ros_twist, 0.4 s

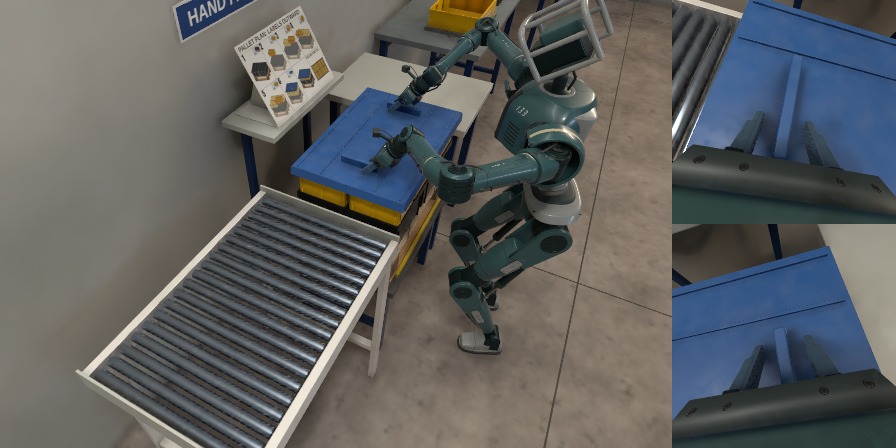R 515 -307 940, 62 -19 -77, -29 -96 0, 55. L 560 97 940, 62 -18 -76, -28 -96 0, 55. Base. Camera 440 1356 1923, 13 -69 -71, -98 -19 1

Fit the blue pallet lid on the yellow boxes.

right_twist: {linear: {x: -0.023, y: 0.001, z: 0.137}, angular: {x: 0.00, y: 0.00, z: 0.00}}
right_gripper: {position: 0.055}
left_twist: {linear: {x: -0.028, y: 0.015, z: 0.132}, angular: {x: 0.00, y: 0.00, z: 0.00}}
left_gripper: {position: 0.055}
cmd_vel: {linear: {x: 0.000, y: 0.000}, angular: {z: 0.000}}
